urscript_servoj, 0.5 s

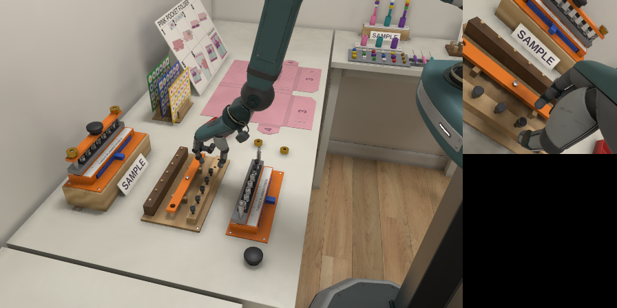R joints 14 60 108 -25 0, 581 -112 874, 0 0 -100, 97 -24 0, 22, tips 15 21 124, 15 72 125, 6 43 74. Torso joints 801. Base. Camera 469 657 1486, 6 -79 -60, -100 -8 0
servoj([0.2400, 1.0458, 1.8936, -0.4401, 0.0016])
rq_move(197)
set_thumb([0.015, 0.021, 0.124])
set_index([0.015, 0.072, 0.125])
set_middle([0.006, 0.043, 0.074])
set_torso([0.801])
set_base([0.000, 0.000, 0.0000])

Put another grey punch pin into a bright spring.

servoj([0.2361, 1.0932, 1.8673, -0.4623, -0.0020])
rq_move(218)
set_thumb([0.015, 0.026, 0.124])
set_index([0.015, 0.067, 0.125])
set_middle([0.006, 0.044, 0.073])
set_base([0.000, 0.000, -0.0001])
